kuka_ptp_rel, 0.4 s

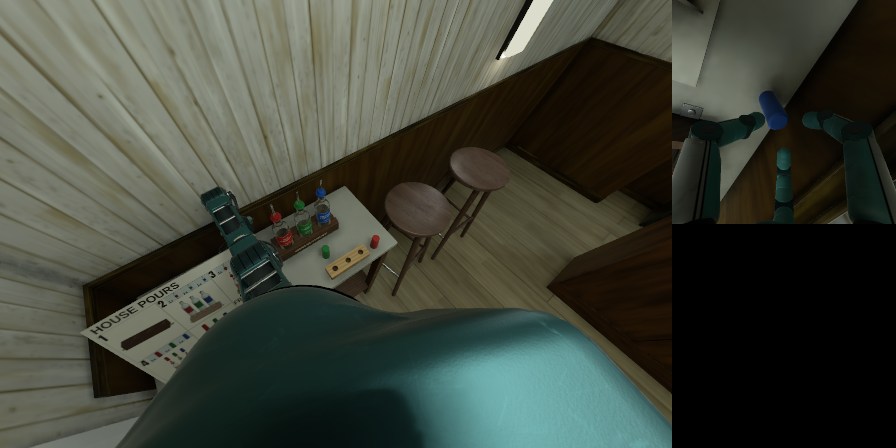R joints -13 42 49 0 -108 0, 606 123 890, 37 8 -92, 90 21 38, 52, tips 0 -34 152, 30 17 152, -29 17 152. Torso joints 757. Base. Camera 92 -28 1637, 47 -22 -85, -41 -91 0

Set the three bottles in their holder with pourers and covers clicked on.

PTP_REL {A1 0.08, A2 2.44, A3 -10.75, A4 0.09, A5 7.57, A6 -0.11}
GRIP(43.2)
SET_thumb({thumb_x 0.0, thumb_y 3.0, thumb_z 0.8})
SET_index({index_x -0.5, index_y 0.1, index_z 0.9})
SET_middle({middle_x 0.5, middle_y 0.1, middle_z 0.9})
